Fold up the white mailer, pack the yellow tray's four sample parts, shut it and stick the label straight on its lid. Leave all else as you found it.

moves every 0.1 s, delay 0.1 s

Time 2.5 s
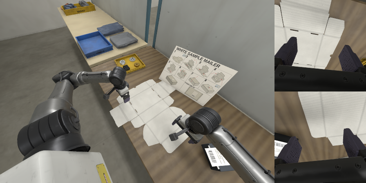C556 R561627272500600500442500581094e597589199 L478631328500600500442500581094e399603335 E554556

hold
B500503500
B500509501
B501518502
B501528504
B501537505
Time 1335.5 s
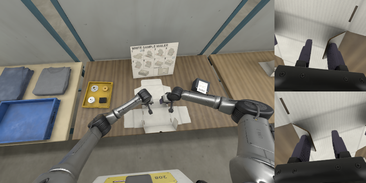C566 R556689309469595497405469492040e626603267 L525689306530595502405530493027e445643255 E496566

R495513499499500519500 L504513500501500481500
R495513499499501518500 L505514500501500482500
R495513500499501513500 L505513500501500487500
R495512499 L504511500
R497508500 L502508501
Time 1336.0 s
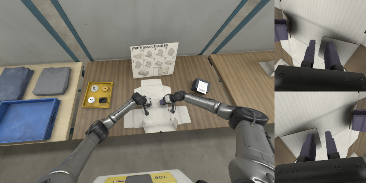C566 R553695309443582495418443494024e625611262 L528695306557582504418557494024e443647248 E496566

R499502500500500500515 L501503501500500500515
R505484500501500496500e508483504 L495484499500500504500
R512461500501500490523e518465505 L488460498499500510524e484491513
R528453499501500483500 L474453495499500516500
R543460496501500479517 L460460490499500521519
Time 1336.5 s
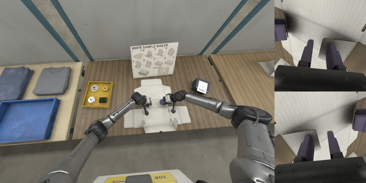C566 R557686309451587496413451493041e631600263 L524686306549587504413549493040e438644252 E496566

R552475488501500479500 L449476480498500521500
R557488481501500482505 L446488474498500518506
R557499477501500485500 L446499468498500515500
R556507473500500488505 L449507464498500513505
R553513471500500490500 L451514463499500511500
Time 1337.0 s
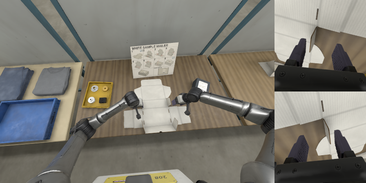C566 R585677300482598499402482492063e644588250 L497677293518598502402518493063e418643248 E496566

R551518471501500491500 L453519464499500509500e461499474
R540530474501500494500 L463530468499500507500e469500474
R527543477500500496500 L475543473e481504474
R514535485 L488535482
R505515494 L495515493500500501500
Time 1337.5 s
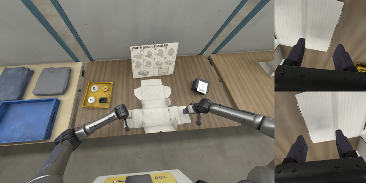C566 R607693286494600499401494492064e647590243 L478693276506600500400506492064e405644235 E496566

hold
L501500502
R500500500
R500506500 L501506500
R501514502 L502513502
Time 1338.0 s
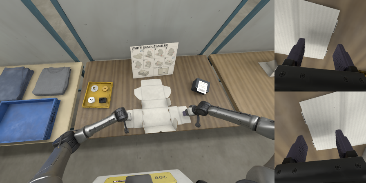C566 R607695286494600500400494492064e646590243 L478695275506600501400506492064e405644234 E496566

R500516502e494507509 L502516501
R499514500 L501515500
R497510500 L503511500
R495507499 L505507501
R493503499 L508503501
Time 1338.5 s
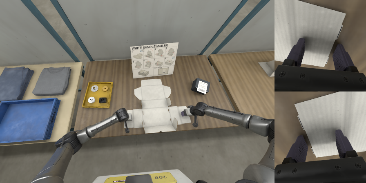C566 R606702288494600500401494492064e643594248 L479702277506600500400506492064e407645235 E496566

R492502499 L509502501
R492500499 L509500500
R494498499 L506498500
R494494499 L505495500
R494491500 L506490500
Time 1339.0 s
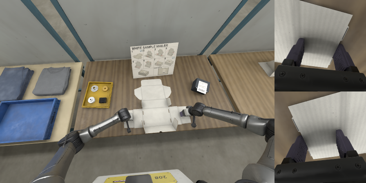C566 R604702288496600500400496492066e643594248 L480702277504600500400504492066e409646235 E496566

R491486500 L508485500
R488480500 L511479501
R485479500 L514478501
R484482500 L515481501
R496496500500499504500 L504495500500500496500
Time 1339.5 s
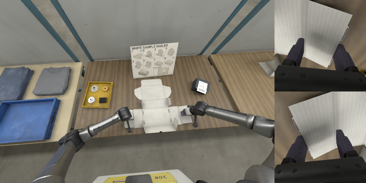C566 R602693288497600500400496492066e645589246 L483693278503600500400503491067e410645238 E496566

R513514502500499505500 L487513498500500495500
R516524501500500506500 L482524498500500495500
R509524500499500506500 L489524499500500495500
R500515500 L501516501501500496500
R492506500 L509506501
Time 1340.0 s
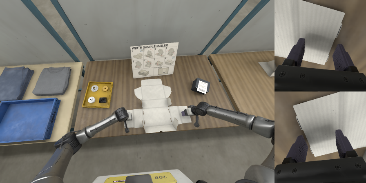C566 R607701286488599499401488492064e645593245 L479701276510599500401510492064e407646232 E496566

R491496499 L510496500
R493489499 L507489500e502498507
R490483500501500500500 L509483500500500500500
R487480500501500500500 L512479501
R482479499500500500500 L518478501500501500500
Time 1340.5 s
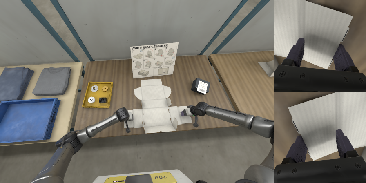C566 R603696288491600499401490492066e645590246 L482696277509600501401509491066e407645236 E496566

R476480499500500500500e500494504 L523479502500501500500
R470483498500499500500 L529482502500500500500
R467487498 L532487502500500500500
R468492497500500500500 L531491501500500501500
R469496497500500499481 L531496502500500501480
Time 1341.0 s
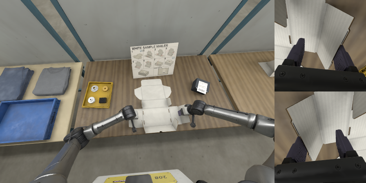C566 R590686287493600499401493491064e644590249 L494687279507600500401507491065e420647242 E496566

R482501498500500498500 L518501501500500502500
R502506500500500497464 L497505500500500503463
R512509501500500497500 L487508499500500503500
R513510501500500496460 L486510499500500504462
R514511501501500495465 L486511499499500505500
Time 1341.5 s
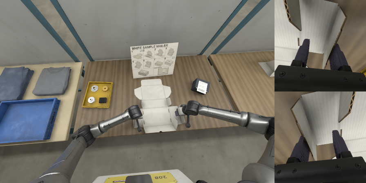C566 R587688287498600500400498491043e642592251 L497688279501600500400501491037e422647243 E496566

R516511501501500494500 L485511498499500506500
R512508500500500496500 L488508498
R505504500500500498500 L495504499500500502500
R501502499500500499488 L499502500500500501488
hold
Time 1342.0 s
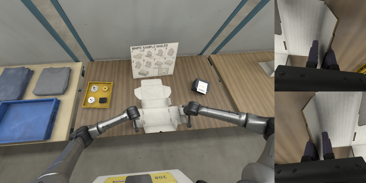C566 R593692287506600501401506491008e642593251 L491692278494600499401494491008e421647243 E496566

R499502499
hold
hold
hold
R499496499 L499496500500500501500
R498490499500500499500 L500490500
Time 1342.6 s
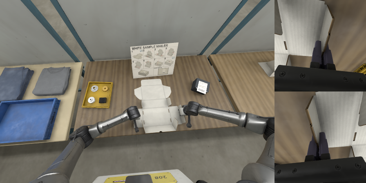C566 R593691287506600501401506491002e642593251 L491691278494600499401494492002e421647243 E496566

R497481500500500502500 L503481500500500498500e497496506
R495476500499500506500 L505476501500500494500
R491474500499500507500 L510474501501500493500
R485475499500500506500e504488498 L515474501501500494500
R479477499500500502500 L521476502500500498500
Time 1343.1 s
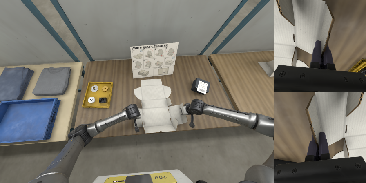C566 R589679287499600500400499492002e645587248 L495679278501600500400501492002e421645246 E496566

R475480499500500498500 L525480503500500502500
R472484499500499497500 L528484502500500503500e527491524
R472489498500499497500 L528489502500500503500e523484530
R473494498500500496500 L527493502500500505500e524482529
R478497498500500495500 L522497501500500505500e522484524
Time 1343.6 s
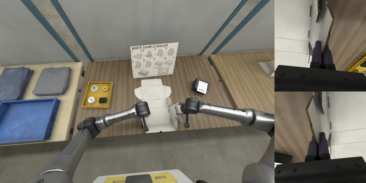C566 R577671284506600501400506492002e641590254 L509672278493600499401493492002e435640258 E496566

R496501499 L504500500e501487516
R514504500500499501514 L485504499500500498514e478490508
R525509501499500504500 L474509498500500496500e466495498
R526513501499500505518 L472512498500500495518e465500491
R525515501500500505500 L474514497500500495500
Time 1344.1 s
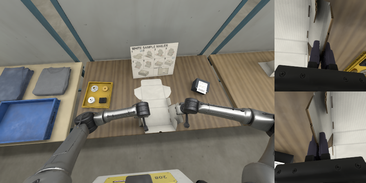C566 R582674286505600500400505492002e643588252 L502674279495600499400495492017e425636261 E496566

R520513501500500505528 L479512498501500495513
R513499501 L488500499
R505484500500501501538 L495485501500501499540
R497472495500507500500 L501473504500505500540
R491469489500514500500 L503471506500510500540
